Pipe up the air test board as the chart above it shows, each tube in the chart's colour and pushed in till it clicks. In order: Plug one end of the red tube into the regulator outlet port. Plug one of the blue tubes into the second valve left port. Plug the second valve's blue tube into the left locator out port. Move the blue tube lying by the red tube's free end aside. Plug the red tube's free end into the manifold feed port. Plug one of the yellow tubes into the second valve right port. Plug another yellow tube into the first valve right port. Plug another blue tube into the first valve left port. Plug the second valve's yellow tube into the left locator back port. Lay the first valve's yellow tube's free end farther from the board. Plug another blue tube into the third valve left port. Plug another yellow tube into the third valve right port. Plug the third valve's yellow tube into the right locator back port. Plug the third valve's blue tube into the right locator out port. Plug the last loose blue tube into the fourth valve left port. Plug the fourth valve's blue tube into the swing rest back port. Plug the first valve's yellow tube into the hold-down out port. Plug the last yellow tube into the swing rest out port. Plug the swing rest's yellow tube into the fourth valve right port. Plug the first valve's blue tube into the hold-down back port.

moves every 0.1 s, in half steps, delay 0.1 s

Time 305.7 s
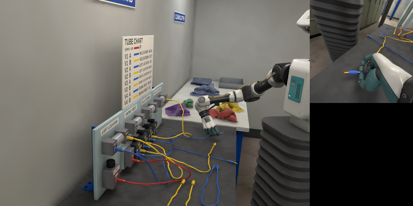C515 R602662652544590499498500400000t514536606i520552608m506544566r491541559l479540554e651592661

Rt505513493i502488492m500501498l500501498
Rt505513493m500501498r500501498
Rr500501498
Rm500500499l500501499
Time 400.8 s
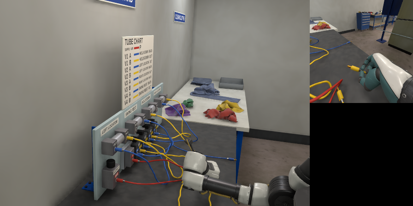C515 R558649515485575565594491532000t517543606i519559608m507544567r490541560l478540554e608626435

R515402511555484499500
R511396505554484498500t503517488i501483489r500501499
R505388498553482500500
R501384492553482500500t504518487i501482488m500501499
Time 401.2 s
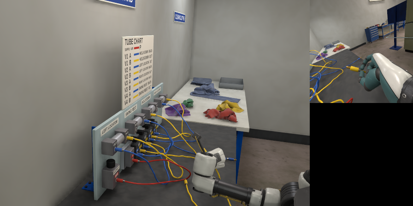C515 R560625518476544587590476537000t516543606i520560609m507544567r490542559l478540554e617629433

R498382484553482500500
R497382479548484500500t505519486i503481487r500500499l501501499
R495382473547484499500
R494384471545484498500
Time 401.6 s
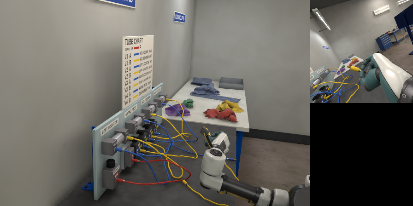C515 R560604515467518593586465537000t516543606i518559608m507545566r490542558l479541553e622630433

R492388465545484498500t506520485i505480486m500500499
R491388463544484500500
R492388459541486501500t506521484i505479485m500500499r499501499l500500499
R492386455541486501500
